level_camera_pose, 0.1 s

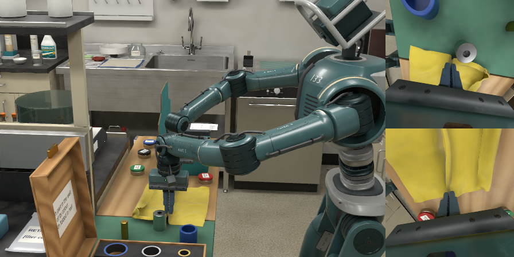R -50 718 1544, -1 100 9, -100 -1 5, 2. L -67 718 1336, -1 100 1, -99 -1 11, 2. Base. Camera 760, 0 33 94, 100 -1 0
R488679636499600509400499505002 L483679584499600501401499511002 B500500500

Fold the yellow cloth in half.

R494672636499600509400498507000 L490672583499600501401499511000
